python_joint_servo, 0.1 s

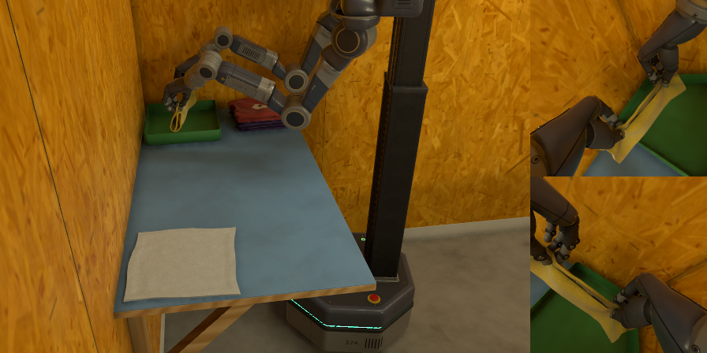R joints -7 36 -4 82 -1 -71 3, 638 -112 948, 17 1 -99, 98 13 17, 2, tips 15 37 125, 22 52 126, 4 54 125, -12 45 120, -28 49 109. L joints -24 37 21 80 9 -70 -17, 625 38 947, 15 -21 -97, -91 35 -22, 1, tips 13 -44 124, 16 -60 126, 4 -60 123, -13 -57 120, -28 -57 109. Torso joints 610. Base. Camera 235 1554 1564, 6 -86 -50, -100 -6 -1
right.servo_j([-0.116, 0.632, -0.067, 1.427, -0.010, -1.244, 0.053])
right.gripper.move(0.002)
right.move_thumb(0.015, 0.037, 0.125)
right.move_index(0.022, 0.052, 0.126)
right.move_middle(0.004, 0.054, 0.125)
right.move_ring(-0.012, 0.045, 0.120)
right.move_little(-0.028, 0.049, 0.109)
left.servo_j([-0.422, 0.647, 0.371, 1.395, 0.163, -1.213, -0.303])
left.gripper.move(0.001)
left.move_thumb(0.013, -0.044, 0.124)
left.move_index(0.016, -0.060, 0.126)
left.move_middle(0.004, -0.060, 0.123)
left.move_ring(-0.013, -0.057, 0.120)
left.move_little(-0.028, -0.057, 0.109)
torso.move(0.610)
base.move(0.000, 0.000, 0.000)

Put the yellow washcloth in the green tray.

right.servo_j([-0.083, 0.656, -0.061, 1.370, 0.003, -1.178, 0.006])
right.gripper.move(0.000)
right.move_thumb(0.019, 0.073, 0.108)
right.move_index(0.019, 0.030, 0.116)
right.move_middle(0.004, 0.047, 0.121)
right.move_ring(-0.012, 0.044, 0.120)
left.servo_j([-0.437, 0.685, 0.352, 1.322, 0.131, -1.147, -0.286])
left.gripper.move(0.000)
left.move_thumb(0.019, -0.075, 0.107)
left.move_index(0.019, -0.038, 0.117)
left.move_middle(0.004, -0.057, 0.122)
left.move_little(-0.027, -0.058, 0.109)
